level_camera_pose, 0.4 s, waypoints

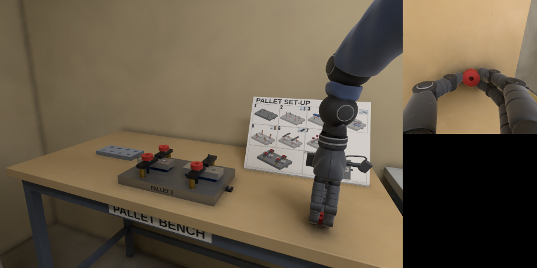R 307 352 549, -1 100 0, -44 0 -90, 30, tips 0 -26 176, 15 26 178, -15 26 178. Base. Camera 1239, 0 26 97, 100 -1 0
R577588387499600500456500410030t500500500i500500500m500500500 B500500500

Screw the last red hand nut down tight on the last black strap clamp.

R577587387499600500460500408014t500509497i500492498m500493498
